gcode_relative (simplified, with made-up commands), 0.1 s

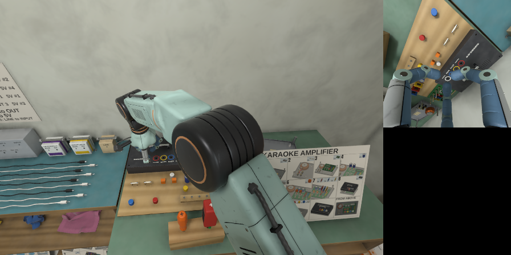R 539 369 210, 13 -1 -99, 98 14 13, 21, tips 0 -22 133, 15 8 133, -15 8 133. Base. Camera 55 209 762, 75 -1 -66, -2 -100 0

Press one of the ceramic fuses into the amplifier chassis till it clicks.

G91 G1 X1.6 Y6.9 Z-13.2 A0.3 B-0.2 C-1.3 S18.2
M100 (index) -1.5 -0.7 -0.6
M100 (middle) 1.6 -0.7 -0.6
